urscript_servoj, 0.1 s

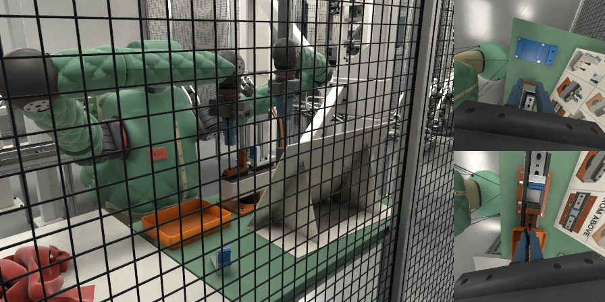R joints 122 32 -90 126 -59 87 -16, 485 7 1035, 0 0 -100, 94 34 0, 4. L joints 133 66 -98 135 125 -100 -20, 457 276 1066, 0 0 -100, 100 -1 0, 25. Torso joints 451. Camera 1281 -689 1310, -73 63 -28, 66 75 -2
servoj([2.1219, 0.5549, -1.5764, 2.2072, -1.0304, 1.5234, -0.2769]) # right
rq_move(245) # right
servoj([2.3271, 1.1542, -1.7072, 2.3528, 2.1744, -1.7501, -0.3469]) # left
rq_move(196) # left
set_torso([0.451])

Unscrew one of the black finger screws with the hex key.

servoj([2.2035, 0.5489, -1.6650, 2.1979, -0.9961, 1.4611, 0.1905]) # right
rq_move(254) # right
